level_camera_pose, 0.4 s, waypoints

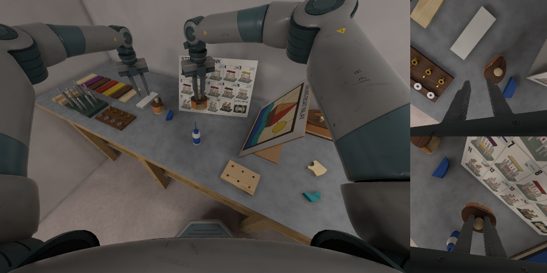R -28 402 564, -1 100 0, 92 1 40, 20. L -334 442 642, 1 100 0, 93 -1 37, 36. Base. Head 0 52. Camera 579, 0 79 62, 100 0 0
R493601391499600500592501540020 L416610411501600500593499537036 B500500500 E500500

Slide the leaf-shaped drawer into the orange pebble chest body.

R493600391500600500591500542000 L425610416500600500546500589036 E498499
